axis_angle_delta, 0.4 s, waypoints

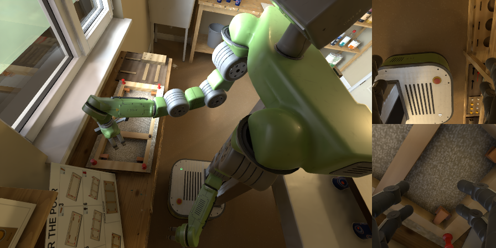R 531 -21 883, -6 -5 -100, -62 78 0, 60, tips 19 -39 147, 18 38 147, -18 38 147, -18 -38 147. L 148 349 572, 0 0 -100, 99 -11 0, 126, tips 18 74 147, 18 -74 147, -18 -74 147, -18 74 147. Base. Camera 279 366 1636, -9 -57 -82, -99 -5 14

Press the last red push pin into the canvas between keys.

right position: -3.4 -4.1 4.6; rotation: -0.46 0.89 -0.02 0.9; gripper: 7.0; thumb: 0.0 -0.5 0.0; index: 0.0 0.6 0.0; middle: 0.0 0.5 0.0; ring: 0.0 -0.6 0.0
left position: 0.0 0.0 0.0
base: 0.0 0.0 0.0
